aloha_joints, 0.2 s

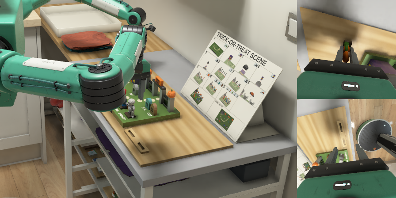R joints 100 42 -93 117 -82 89 -31, 498 -152 982, 0 0 -100, -97 -26 0, 60. L joints 99 63 -113 93 93 -74 47, 595 445 853, 0 0 -100, 32 -95 0, 21. Torso joints 579. Base. Camera 294 -1576 1709, 16 88 -45, 99 -16 5
[1.720, 1.097, -1.972, 1.616, 1.627, -1.296, 0.818, 0.19, 1.746, 0.739, -1.631, 2.042, -1.436, 1.560, -0.534, 0.54, 0.579, 0.000, 0.000, 0.000]

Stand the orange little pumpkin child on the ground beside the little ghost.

[1.720, 1.097, -1.972, 1.616, 1.627, -1.297, 0.818, 0.00, 1.746, 0.738, -1.631, 2.042, -1.436, 1.560, -0.534, 0.54, 0.579, 0.000, 0.000, 0.000]
